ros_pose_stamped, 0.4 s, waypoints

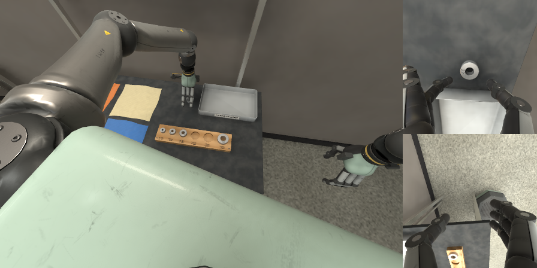R 416 -361 193, -1 0 -100, -97 -24 1, 77, tips 0 -48 145, 23 46 147, 0 47 147, -23 46 147. L 637 317 67, 0 1 -100, 97 24 0, 64, tips 0 42 145, 23 -99 132, 0 -40 147, -23 -100 132. Base. Camera 114 23 737, 41 18 -90, 39 -92 0
right_pose: {position: {x: 0.4164, y: -0.3615, z: 0.1927}, orientation: {x: 0.787, y: -0.617, z: -0.004, w: 0.001}}
right_gripper: {position: 0.0768}
right_thumb: {thumb_x: 0.0000, thumb_y: -0.0479, thumb_z: 0.1447}
right_index: {index_x: 0.0230, index_y: 0.0464, index_z: 0.1468}
right_middle: {middle_x: 0.0000, middle_y: 0.0466, middle_z: 0.1465}
right_ring: {ring_x: -0.0230, ring_y: 0.0459, ring_z: 0.1466}
left_pose: {position: {x: 0.6372, y: 0.3166, z: 0.0672}, orientation: {x: -0.618, y: -0.786, z: -0.002, w: 0.001}}
left_gripper: {position: 0.0641}
left_thumb: {thumb_x: 0.0000, thumb_y: 0.0415, thumb_z: 0.1448}
left_index: {index_x: 0.0230, index_y: -0.0992, index_z: 0.1322}
left_middle: {middle_x: 0.0000, middle_y: -0.0403, middle_z: 0.1465}
left_ring: {ring_x: -0.0230, ring_y: -0.0997, ring_z: 0.1318}
base: {forward: 0.0000, left: 0.0000, turn_left: 0.000}

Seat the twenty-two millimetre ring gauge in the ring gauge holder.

right_pose: {position: {x: 0.4163, y: -0.3612, z: 0.1928}, orientation: {x: 0.787, y: -0.617, z: -0.004, w: 0.001}}
right_gripper: {position: 0.0767}
right_thumb: {thumb_x: 0.0000, thumb_y: -0.0475, thumb_z: 0.1448}
right_index: {index_x: 0.0230, index_y: 0.0469, index_z: 0.1469}
right_middle: {middle_x: 0.0000, middle_y: 0.0462, middle_z: 0.1465}
right_ring: {ring_x: -0.0230, ring_y: 0.0463, ring_z: 0.1466}
left_pose: {position: {x: 0.6369, y: 0.3164, z: 0.0648}, orientation: {x: -0.618, y: -0.786, z: -0.004, w: 0.000}}
left_gripper: {position: 0.0650}
left_thumb: {thumb_x: 0.0000, thumb_y: 0.0419, thumb_z: 0.1449}
left_index: {index_x: 0.0230, index_y: -0.1038, index_z: 0.1278}
left_middle: {middle_x: 0.0000, middle_y: -0.0402, middle_z: 0.1466}
left_ring: {ring_x: -0.0230, ring_y: -0.1023, ring_z: 0.1289}
